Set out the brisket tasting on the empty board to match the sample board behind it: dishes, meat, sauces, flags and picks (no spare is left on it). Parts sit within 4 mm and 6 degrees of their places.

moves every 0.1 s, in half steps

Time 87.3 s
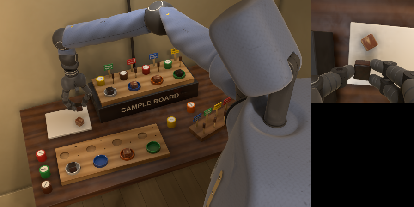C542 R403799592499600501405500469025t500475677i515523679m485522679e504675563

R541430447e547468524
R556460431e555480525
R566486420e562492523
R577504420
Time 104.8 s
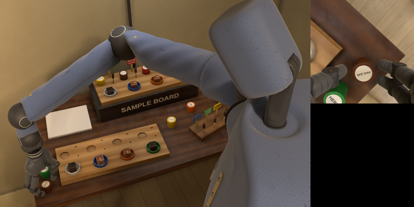C542 R383815490500600500446500416055t500461676i515538678m485538678e470686539

R501502496
hold
Rt500504500i500496500m500495500
Rt500511500i500488500m500488500
Rt500511500m500488500
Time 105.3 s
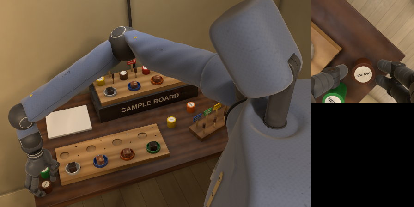C542 R383815489500600500446500416047t500465676i515534678m485534678e470686539

Rt500511500i500489500m500489500
Rt500502500i500498500m500497499
Rt500504498i500498499m500496498
Rt500504498
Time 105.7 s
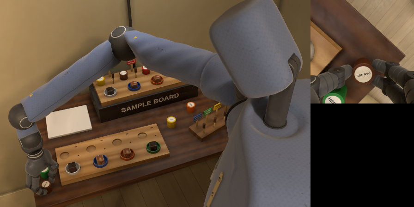C542 R383815489500600500446500416033t500471676i515527678m485527678e470686539

Rt500506499i500496499m500495499
hold
hold
hold
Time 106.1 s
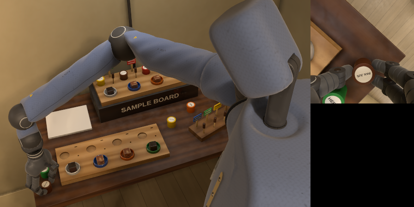C542 R383815489500600500446500416031t500472676i515526678m485526678e470686539

R503476499500508500500
R507456505500518500500
R520442520500528500500e519476522
R537438539501534498500e538472536
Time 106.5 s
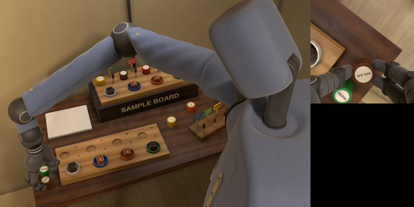C542 R385808492500600500436500423031t500472677i515526678m485526678e473683542

R550444555500538500500e558476550
R561456570500538500500e562470551
R567470577498538499500e565464550
R567476577498538499500e570474548
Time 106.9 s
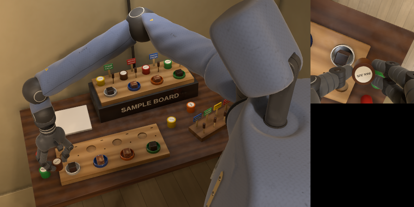C542 R396798506499600500417499444031t500472677i515526678m485526678e487675554

R569486577501538498500e579490547
R567490577501538498500e574498541
R569496579501538498500e580502538
R567502578500540500500e581508535
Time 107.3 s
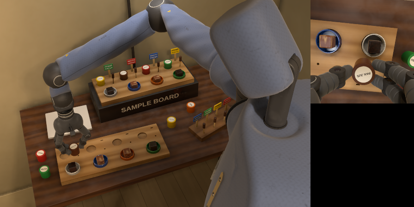C542 R411797524500600500405500470031t500472677i515526678m485526678e505674564

R560512567500538500500e565508526
R550524555501536498500
R532530535500530500500
R515528516500522500500
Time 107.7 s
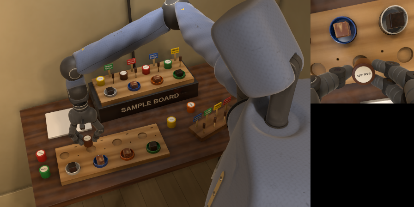C542 R421802537500600500400500496031t500472677i515526678m485526678e517676568

R507518503501512498500
hold
R501496496502500501500
hold
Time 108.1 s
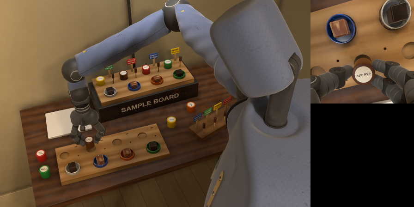C542 R422805538500600500400500502031t500472677i515526678m485526678e517677568

R503496499
hold
hold
hold
R499496497
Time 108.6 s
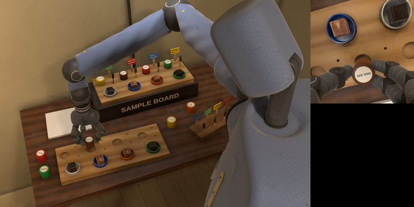C542 R422805538500600500400500501031t500472677i515526678m485526678e517677568

hold
hold
hold
R503506497499500502500
R505514498497500501500
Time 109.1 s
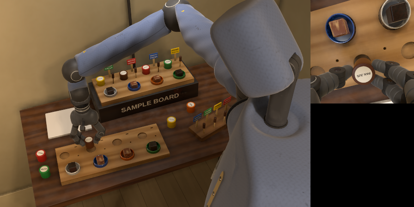C542 R422805538500600500400500501031t500472677i515526678m485526678e517678568

R505518498
R503518497
R501518496
R501514496500500500500t500504499i500498500m500497500
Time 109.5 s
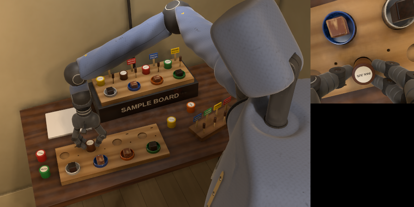C542 R422810538500600499400500501031t500472677i515526678m485526678e517680568

Rt500501500i500499500m500499500
Rt500499500i500501500m500501500
Rt500498500i500502500m500502500
R501498498t500497500i500503500m500503500
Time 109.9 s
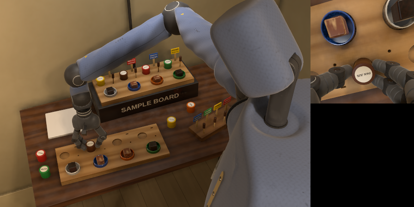C542 R422811538500600499400500501034t500471677i515528678m485528679e517680568

Rt500496500i500504500m500504500
Rt500493500i500506500m500506500
hold
hold
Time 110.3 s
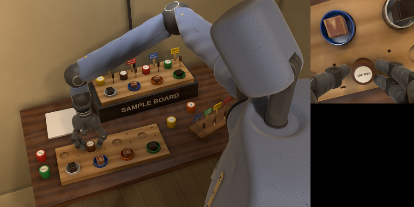C542 R422811538500600499400500501046t500465677i515533678m485533679e517681568

Ri500502500
hold
hold
R503474497
R500454496t500497500i500504500m500504500
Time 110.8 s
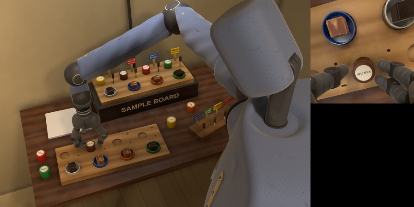C542 R422808538500600499400500501049t500463677i515535678m485535679e517680568

R487446489500506500500e492480499
R471454476500514500500e471484491
R445468460500520500500
R425482449501526498500
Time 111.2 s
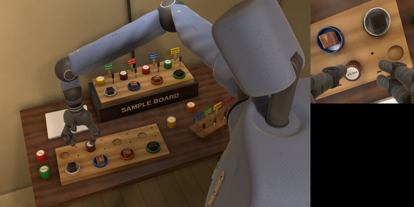C542 R413800532499600499401500513055t500461677i515538678m485538679e512677567

R412492439501528498500
R408498438502530501500
R406502437502530501500e406514448
R411504437502528501500
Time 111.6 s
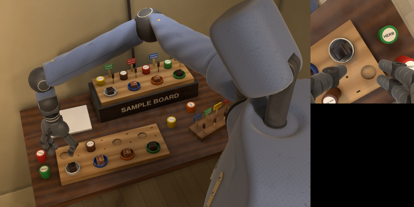C542 R393801519500600499406501535055t500461677i515539678m485538679e492680556

R415506441502528501500
R427508449501528503500
R446512461501522503500
R465510474502516501500
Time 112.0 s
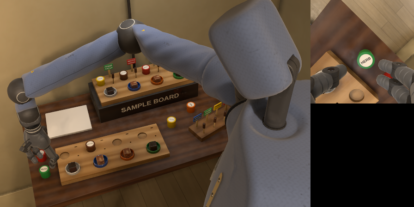C542 R379804509500600500414500551055t500461677i515539678m485538679e477684545

R483506487
R496500494499504502500
hold
hold
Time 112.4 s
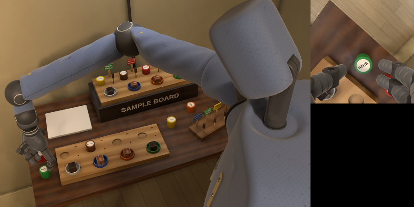C542 R377805508500600500416500554055t500461677i515539678m485538679e475685543

hold
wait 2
R503496497
hold
hold
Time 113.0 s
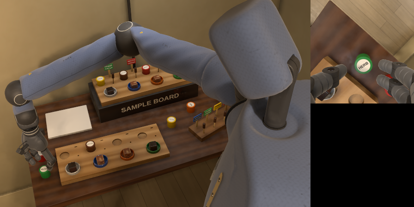C542 R378805508500600500416500554055t500461677i515539678m485538679e475685543

hold
R501510498
R500524500502498501500
R503534499e490516488
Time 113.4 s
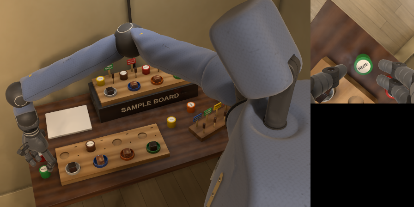C542 R378807508500600500415500553055t500461677i515539678m485538679e475686543

R501536498
R501530496
R503524497
R501510496
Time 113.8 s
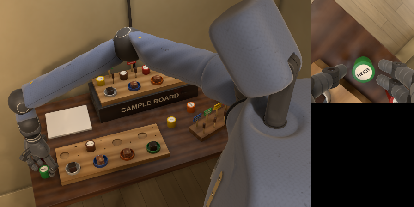C542 R378815508500600500415500553055t500461677i515539678m485538679e474689541

R501502496500500500500
hold
Rt500505500i500496500m500495500
Rt500512500i500488500m500487500
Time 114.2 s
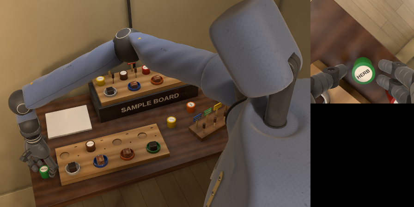C542 R378815508500600500415500553054t500461677i515538678m485537679e474690541

Rt500512500i500488500m500487500
Rt500507500i500488500m500494500
Rt500505500i500495500m500495499
Rt500502499i500500499m500497499
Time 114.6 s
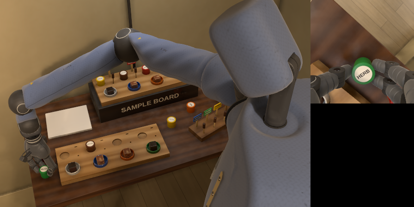C542 R378815508500600500415500553033t500471677i515526679m485527679e474690541

Rt500505498i500499499m500495499
Ri500498499m500496499
Rt500504499
hold
hold
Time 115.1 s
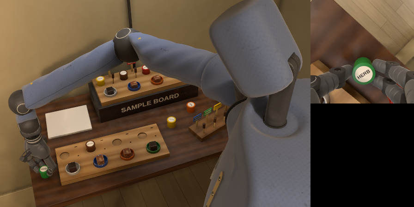C542 R378815508500600500415500553031t500473676i515527678m485526678e474690541

R501488498500492500500
R503480499500482500500
R504472500500474500500
R506468500500466500500
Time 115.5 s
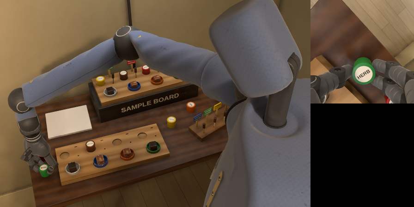C542 R378812508500600500410500543031t500473676i515527678m485526678e474688542

R510462502500462500500
R516462504500462500500t500504499i500497499m500496499e505472510
R522460508500462500500t500505499i500496499m500495499e511470515
R530460511500460500500e518472520
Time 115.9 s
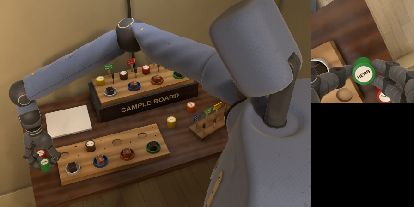C542 R381805510499600500401499515031t500473676i515527678m485526678e477681545

R541466515501460498500e525472524
R545472517500462500500
R547476518500462500500
R546478519500462500500
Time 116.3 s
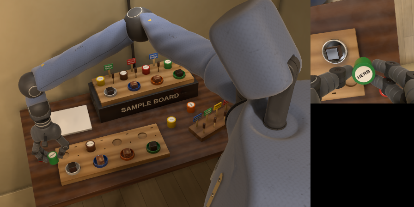C542 R390799514499600500401499486031t500473677i515527678m485526679e485675552

R546484519501462498500
R549488518501462498500
R549490518501462498500
R550492521500462500500
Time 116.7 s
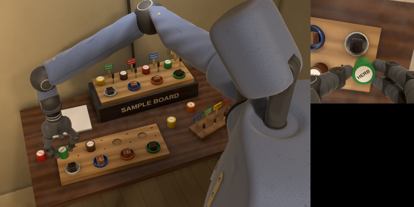C542 R400797519500600500409500458031t500473677i515527678m485526679e494672558

R551494519500462500500e541488522
R551494519501462498500e537486520
R551496519501462498500e540486519
R551500519498462499500
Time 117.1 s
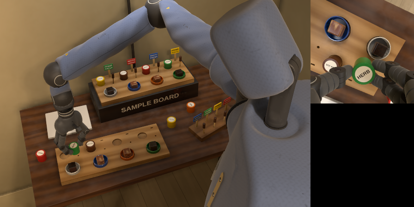C542 R410797524500600500425500434031t500473677i515527678m485526679e503669563

R548494520498462499500
R551502519501462498500
R548498520500462500500
R551498519500462500500
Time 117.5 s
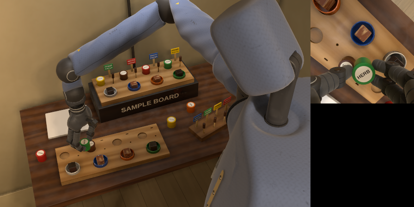C542 R420797529500600499447499415031t500473677i515527678m485526679e513668567

R552498520500462500500
R551498519501462498500
R549498518501460498500
R548498520500462500500
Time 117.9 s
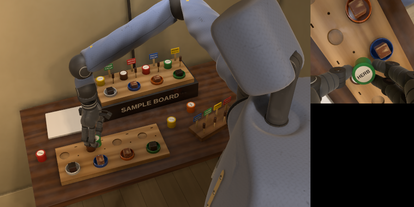C542 R431797533500600499474500404031t500473677i515527678m485526679e523667571

R548498520500462500500
R551498519500462500500
R551498519500462500500e547490511
R551498519500462500500e543488510
